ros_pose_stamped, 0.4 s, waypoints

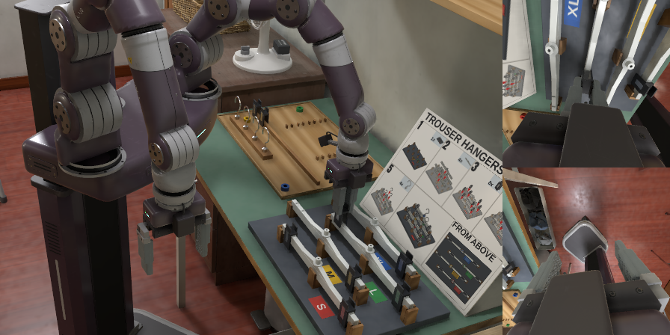R 310 -279 211, 0 0 -100, -52 -85 0, 94. L 477 163 111, 0 0 -100, -63 -78 0, 18. Base. Camera 780 -980 931, -36 76 -53, 89 46 6
right_pose: {position: {x: 0.3105, y: -0.2785, z: 0.2112}, orientation: {x: -0.962, y: 0.271, z: 0.002, w: 0.001}}
right_gripper: {position: 0.0940}
left_pose: {position: {x: 0.4772, y: 0.1627, z: 0.1113}, orientation: {x: 0.942, y: -0.335, z: 0.000, w: 0.001}}
left_gripper: {position: 0.0182}
base: {forward: 0.0000, left: 0.0000, turn_left: 0.000}

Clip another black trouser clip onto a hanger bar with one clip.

right_pose: {position: {x: 0.3105, y: -0.2785, z: 0.2111}, orientation: {x: -0.962, y: 0.271, z: 0.002, w: 0.001}}
left_pose: {position: {x: 0.4776, y: 0.1619, z: 0.0856}, orientation: {x: 0.942, y: -0.335, z: 0.002, w: 0.000}}
left_gripper: {position: 0.0002}
base: {forward: -0.0002, left: 0.0001, turn_left: 0.000}
